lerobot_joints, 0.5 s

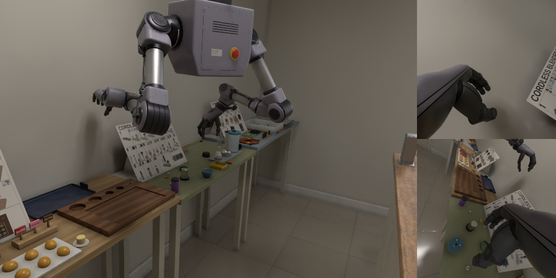R joints -32 19 140 49 -87 -60, 220 -206 1007, 1 0 -100, 19 98 1, 72, tips 15 3 125, 24 90 126, 5 90 125, -11 40 66, -27 38 59. L joints -40 17 139 0 -19 5, 370 281 1145, 67 -2 -74, -72 22 -66, 40, tips 15 -19 124, 23 -74 125, 5 -75 125, -13 -75 122, -34 -75 109. Torso joints 648. Base. Camera -985 782 1393, 75 -61 -26, -62 -78 6
{"right_j1.pos": -32.0, "right_j2.pos": 19.0, "right_j3.pos": 139.9, "right_j4.pos": 49.3, "right_j5.pos": -87.2, "right_j6.pos": -60.2, "right_grip.pos": 75, "right_thumb_x.pos": 14.8, "right_thumb_y.pos": 2.8, "right_thumb_z.pos": 124.8, "right_index_x.pos": 24.4, "right_index_y.pos": 89.7, "right_index_z.pos": 125.9, "right_middle_x.pos": 5.0, "right_middle_y.pos": 90.3, "right_middle_z.pos": 125.4, "right_ring_x.pos": -11.3, "right_ring_y.pos": 40.1, "right_ring_z.pos": 65.8, "right_little_x.pos": -27.0, "right_little_y.pos": 37.5, "right_little_z.pos": 59.1, "left_j1.pos": -40.1, "left_j2.pos": 17.0, "left_j3.pos": 138.9, "left_j4.pos": 0.1, "left_j5.pos": -19.3, "left_j6.pos": 5.2, "left_grip.pos": 42, "left_thumb_x.pos": 15.1, "left_thumb_y.pos": -19.0, "left_thumb_z.pos": 124.1, "left_index_x.pos": 22.9, "left_index_y.pos": -74.3, "left_index_z.pos": 125.4, "left_middle_x.pos": 5.0, "left_middle_y.pos": -74.6, "left_middle_z.pos": 125.3, "left_ring_x.pos": -13.2, "left_ring_y.pos": -74.7, "left_ring_z.pos": 121.8, "left_little_x.pos": -33.9, "left_little_y.pos": -75.0, "left_little_z.pos": 109.5, "t1.pos": 647.8, "forward.pos": 0.0, "left.pos": 0.0, "turn_left.pos": 0.0}

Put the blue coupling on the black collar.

{"right_j1.pos": -29.9, "right_j2.pos": 4.6, "right_j3.pos": 120.3, "right_j4.pos": 40.5, "right_j5.pos": -84.2, "right_j6.pos": -81.8, "right_grip.pos": 75, "right_thumb_x.pos": 14.9, "right_thumb_y.pos": 2.9, "right_thumb_z.pos": 124.8, "right_index_x.pos": 24.3, "right_index_y.pos": 89.5, "right_index_z.pos": 125.9, "right_middle_x.pos": 5.0, "right_middle_y.pos": 90.4, "right_middle_z.pos": 125.4, "right_ring_x.pos": -11.4, "right_ring_y.pos": 40.1, "right_ring_z.pos": 65.9, "right_little_x.pos": -27.3, "right_little_y.pos": 37.5, "right_little_z.pos": 59.1, "left_j1.pos": -40.1, "left_j2.pos": 17.2, "left_j3.pos": 138.8, "left_j4.pos": 0.1, "left_j5.pos": -19.2, "left_j6.pos": 5.4, "left_grip.pos": 42, "left_thumb_x.pos": 15.2, "left_thumb_y.pos": -18.9, "left_thumb_z.pos": 124.1, "left_index_x.pos": 22.7, "left_index_y.pos": -73.8, "left_index_z.pos": 125.3, "left_middle_x.pos": 5.0, "left_middle_y.pos": -74.0, "left_middle_z.pos": 125.3, "left_ring_x.pos": -13.6, "left_ring_y.pos": -75.1, "left_ring_z.pos": 121.7, "left_little_x.pos": -34.0, "left_little_y.pos": -75.2, "left_little_z.pos": 109.5, "t1.pos": 647.8, "forward.pos": 0.1, "left.pos": 0.0, "turn_left.pos": 0.0}
